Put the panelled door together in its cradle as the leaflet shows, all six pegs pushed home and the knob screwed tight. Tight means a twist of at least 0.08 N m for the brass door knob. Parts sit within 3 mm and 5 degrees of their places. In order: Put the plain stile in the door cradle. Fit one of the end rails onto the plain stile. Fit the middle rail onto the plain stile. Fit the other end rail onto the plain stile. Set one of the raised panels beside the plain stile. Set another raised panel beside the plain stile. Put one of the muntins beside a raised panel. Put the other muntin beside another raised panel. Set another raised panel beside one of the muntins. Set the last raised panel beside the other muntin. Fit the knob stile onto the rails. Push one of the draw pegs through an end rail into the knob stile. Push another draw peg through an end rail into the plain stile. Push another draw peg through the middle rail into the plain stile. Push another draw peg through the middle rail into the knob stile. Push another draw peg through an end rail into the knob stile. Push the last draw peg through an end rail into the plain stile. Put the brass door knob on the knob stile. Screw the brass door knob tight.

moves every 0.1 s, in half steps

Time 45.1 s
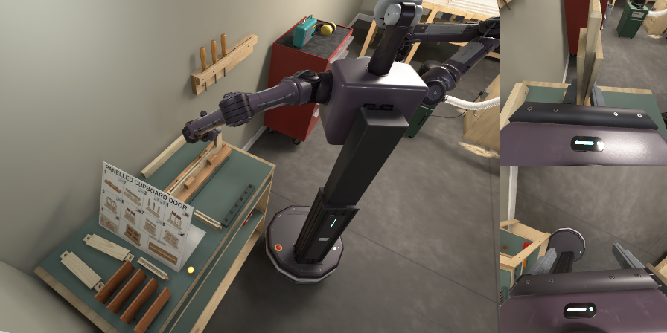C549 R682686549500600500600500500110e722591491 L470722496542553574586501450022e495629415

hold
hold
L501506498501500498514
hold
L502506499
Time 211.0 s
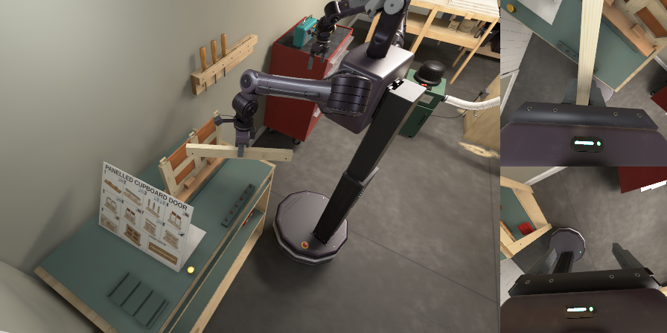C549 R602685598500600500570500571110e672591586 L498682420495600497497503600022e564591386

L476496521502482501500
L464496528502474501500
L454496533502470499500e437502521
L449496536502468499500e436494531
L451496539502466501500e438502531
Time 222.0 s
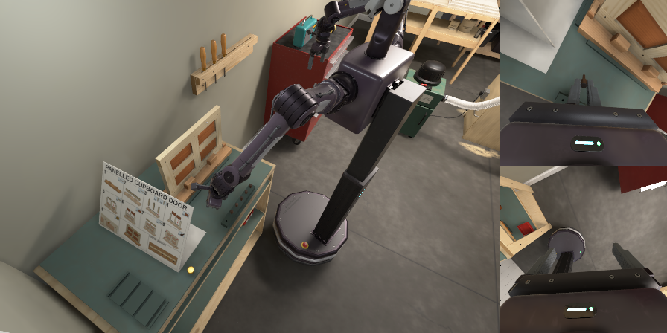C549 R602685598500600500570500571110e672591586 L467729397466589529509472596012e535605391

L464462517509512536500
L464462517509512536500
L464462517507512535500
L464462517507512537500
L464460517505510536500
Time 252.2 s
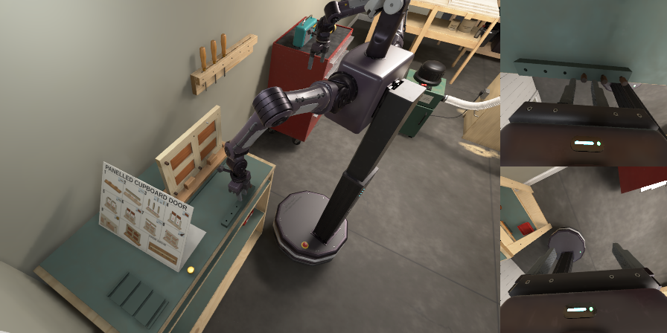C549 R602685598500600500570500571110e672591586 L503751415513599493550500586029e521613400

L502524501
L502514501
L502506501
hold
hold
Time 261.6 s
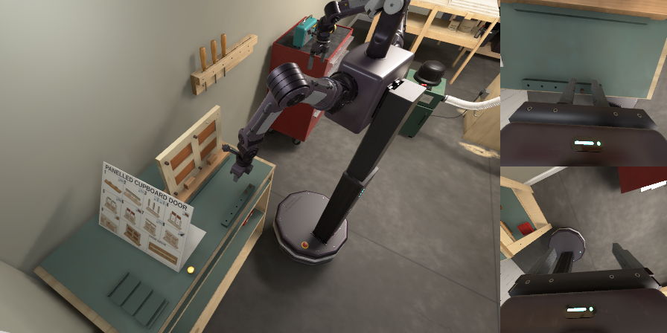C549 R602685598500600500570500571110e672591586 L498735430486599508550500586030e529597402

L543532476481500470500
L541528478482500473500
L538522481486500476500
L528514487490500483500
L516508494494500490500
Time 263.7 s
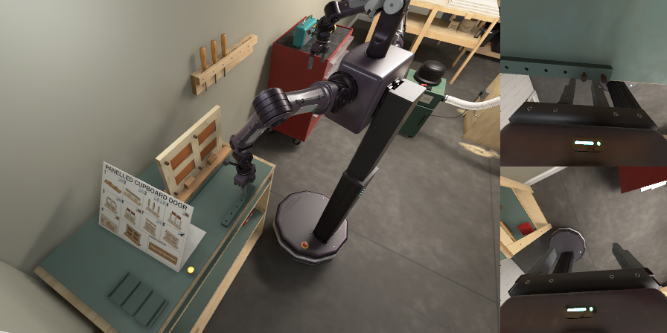C549 R602685598500600500570500571110e672591586 L508750424512599493550500586030e521615400

L502522499
L502514501
L504506501
hold
hold
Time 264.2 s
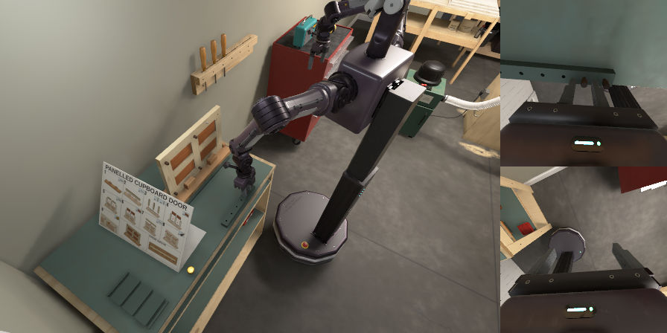C549 R602685598500600500570500571110e672591586 L508754424512599493550500586030e521619399

L502500501500500500470
hold
L502498499
hold
hold
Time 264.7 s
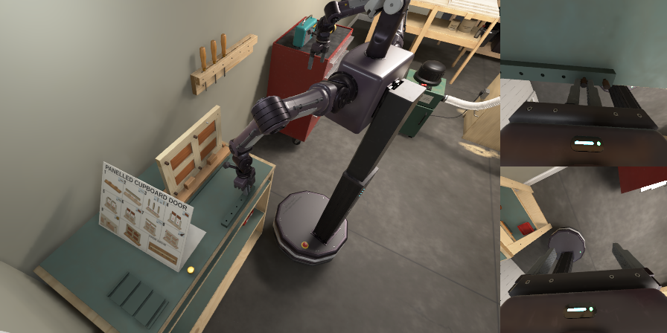C549 R602685598500600500570500571110e672591586 L508754424512599493550500586012e521619399

hold
hold
hold
L502486501
L502474501
L497464505501500504500
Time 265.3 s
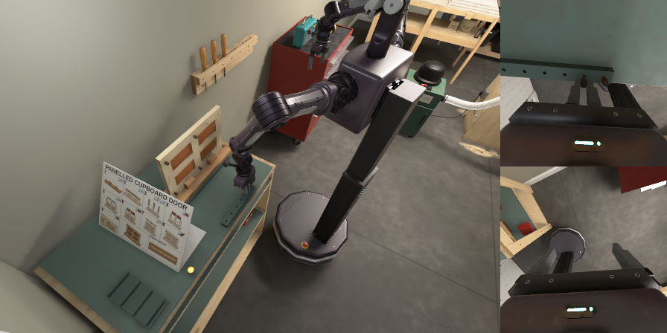C549 R602685598500600500570500571110e672591586 L508751424512599493550500586012e521616400

L487460511504500509500
L472462521510500515500
L459468531515500523500
L447472536517500529500
L444474539519500532500
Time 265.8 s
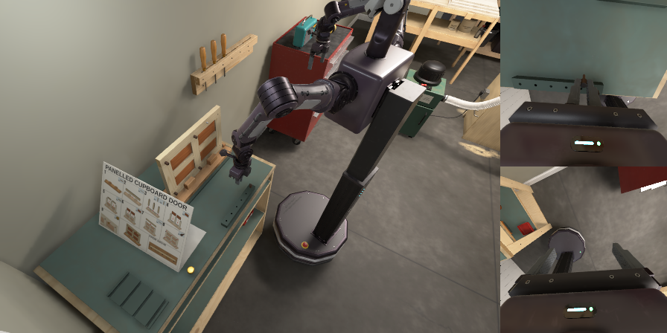C549 R602685598500600500570500571110e672591586 L496742432491600505550500586012e524606401

L446474541519500532500
L449470544519500532500
L454466548519500532500
L462464550519500532500
L470460552520500534500
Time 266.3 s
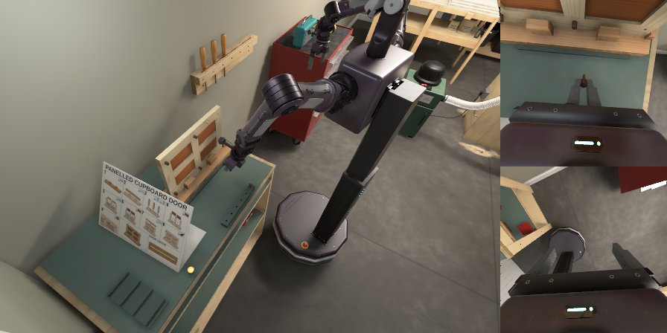C549 R602685598500600500570500571110e672591586 L483733445462590522550500586012e527603400

L477456554520500534500
L485454556519500532500
L491454558519500532500
L495454559519500532500
L497452557519500532500
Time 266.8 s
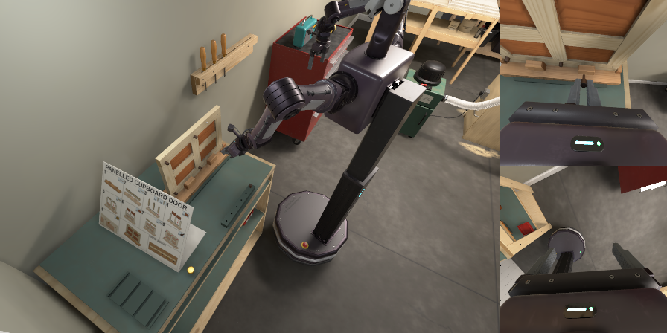C549 R602685599500600500570500571110e672591586 L479721461438570536550500587012e528604398

L500450556520500532500
L502450556520502532500
L504450557518502534500
L504452555518500534500
L504452555520500532500
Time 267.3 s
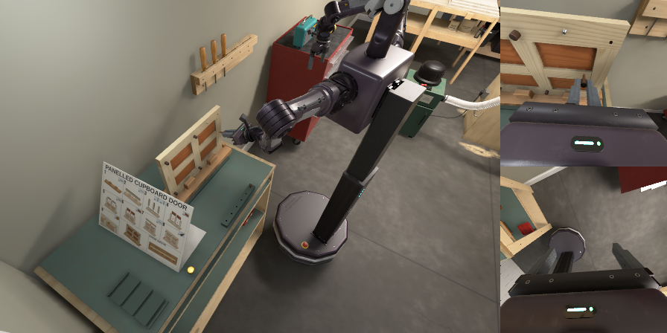C549 R602685599500600500570500571110e672591586 L479707476421541546550500586012e524620395

L504450555519500532500
L505452551517500531500
L505458543515500529500
L505470528511500520500
L504484516508500510500
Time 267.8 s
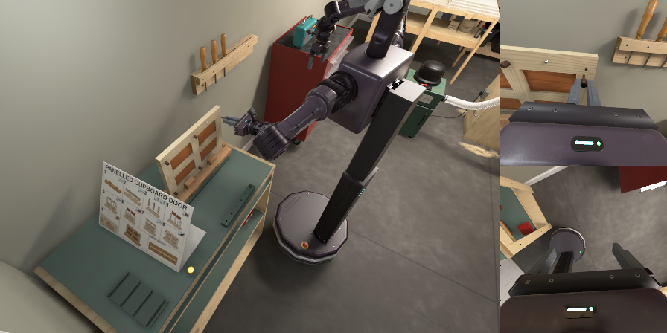C549 R602685599500600500570500571110e672591586 L480697487414516549550500587012e523643395

L504494507503500505500
hold
hold
hold
hold
L497498503500502500508
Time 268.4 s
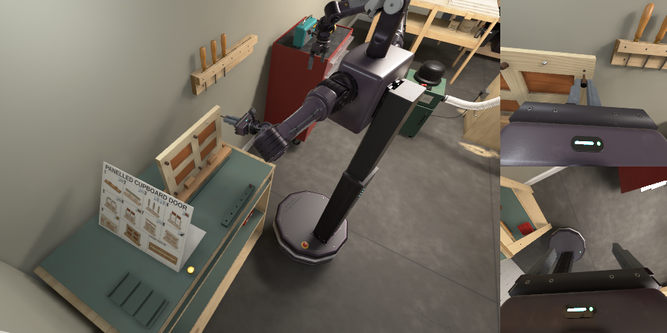C549 R602685599500600500570500571110e672591586 L480697488414514549550500587012e523645395

L494496507499502502500
L490496508
L488498507
L487498509502500501508
L488498507
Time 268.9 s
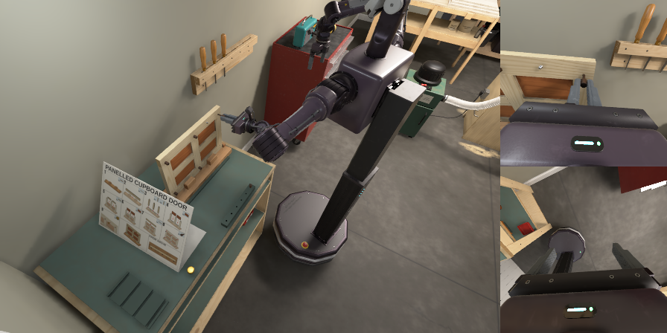C549 R602685599500600500570500571110e672591586 L476696491414513550550500586012e523646396

L488498507
L485498509
L485498509
L487498509
L492498506
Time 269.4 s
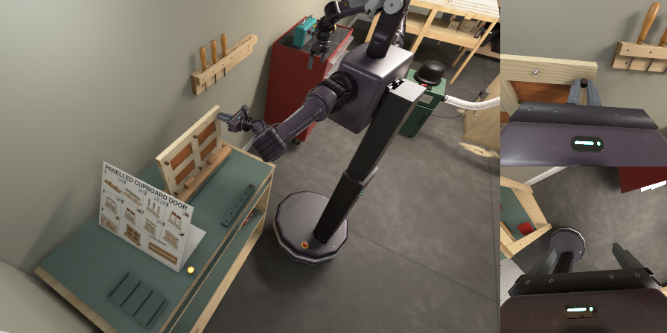C549 R602685599500600500570500571110e672591586 L472696493414513550550500586012e523646396

hold
L502498501
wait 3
L502498499500500500510
hold
hold
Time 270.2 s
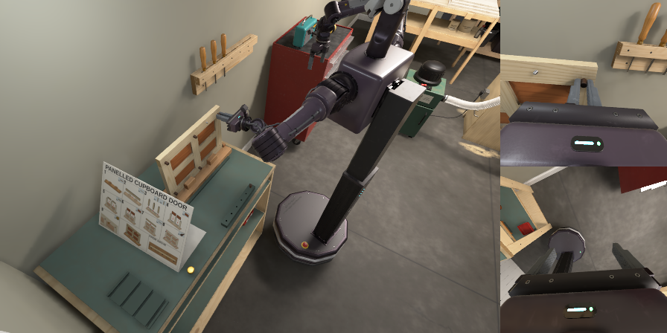C549 R602685599500600500570500571110e672591586 L471696493414513550550500586012e522646396

hold
hold
hold
hold
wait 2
L515496491
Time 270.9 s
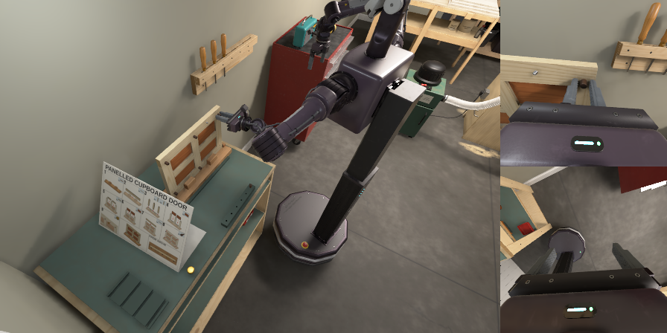C549 R602685599500600500570500571110e672591586 L472696493414513550550500586022e522646396

L528492480498500499500
L529488468494500492500
L521484460491500485503
L508484453487500478500
L497486448485502471500
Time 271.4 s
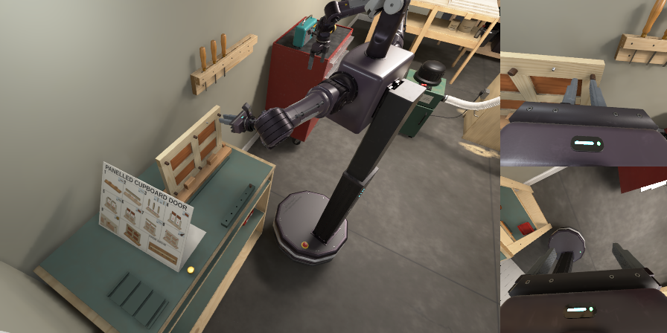C549 R602685598500600500570500571110e672591586 L476693483417529549551500586025e523626394

L494490445481500468500
L499496442480500468500
L508506440481500468500
L516520440482498466503
L523532446480498466500
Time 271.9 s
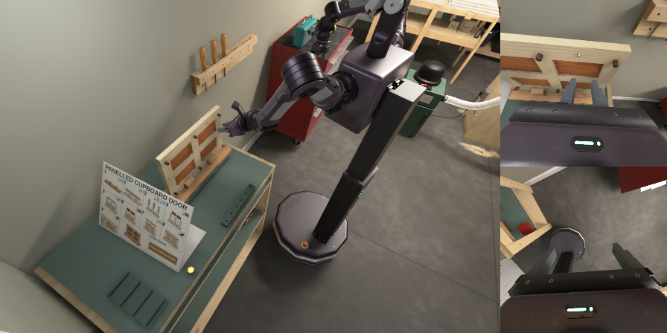C549 R602685599500600500570500571110e672591586 L477695467431560540551500586028e538589401

L528540449480500466500
L533546455480500466500
L535548460480500468500
L536548464481500468500
L538548465481500468503
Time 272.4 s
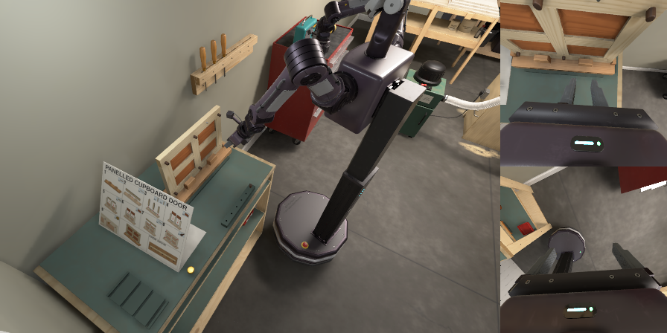C549 R602685599500600500570500571110e672591586 L486708456454585527551500586028e539583406

L540550465481500468500
L540550467481500468500
L540548467480500466500
L540546467480500466500
L541546469481500468500
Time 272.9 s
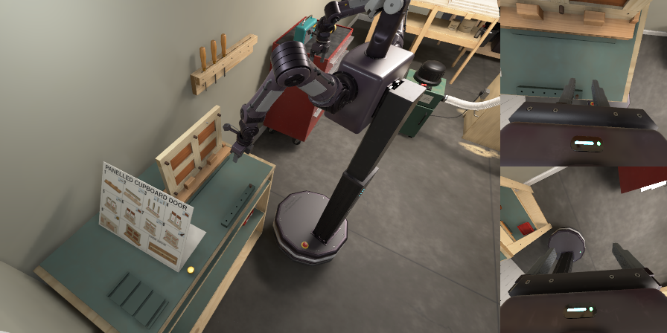C549 R602685599500600500570500571110e672591586 L497722447483598510551500586031e531586410

L542546468481500468500
L540546467481500468500
L540544467481500468500
L542544468480500468500
L541542469480500468500
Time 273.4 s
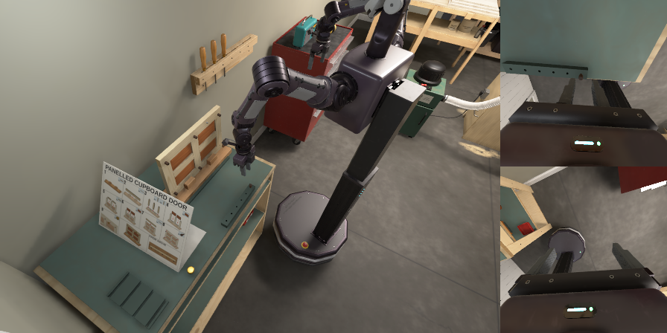C549 R602685598500600500570500571110e672591586 L507735438514599492551500586031e519598414

L537538470483500471500e460552525
L534532474486500476500
L523522483490500485500
L513512491494500492500
L507502496
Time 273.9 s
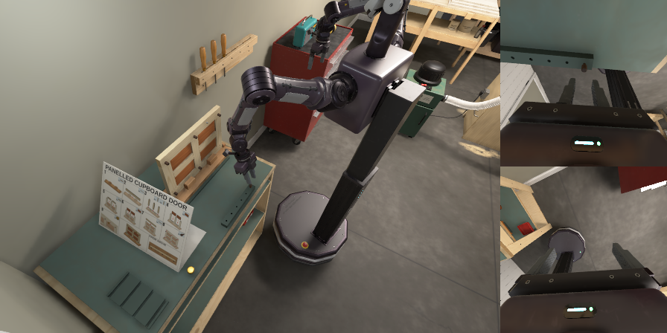C549 R602685598500600500570500571110e672591586 L513742433531593482550500586031e512609419

L504498499501500498500
hold
hold
hold
L502512499
L502526499499500502500
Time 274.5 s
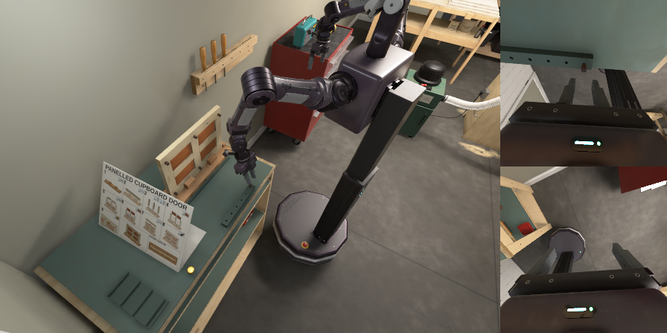C549 R602685599500600500570500571110e672591586 L513743433531593482550500586031e511610419

L502534499
L502536499
L502530499
L502522499
L502514499
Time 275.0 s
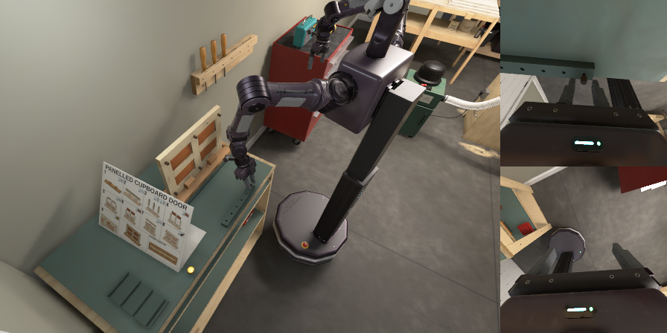C549 R602685598500600500570500571110e672591586 L513752433531593482550500586031e508617421

L502506499
L502502501
hold
hold
L502498499500500500469
hold
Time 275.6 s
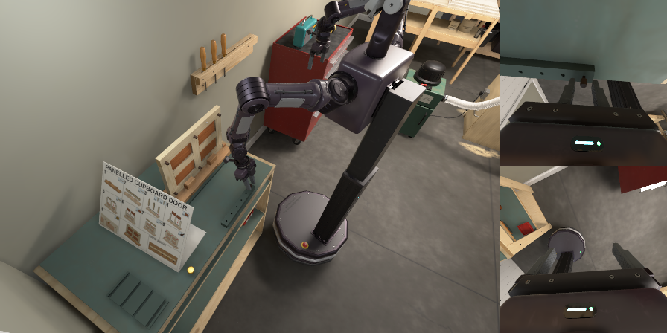C549 R602685599500600500570500571110e672591586 L513754433531593482550500586031e508618421

hold
hold
hold
hold
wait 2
L502486501
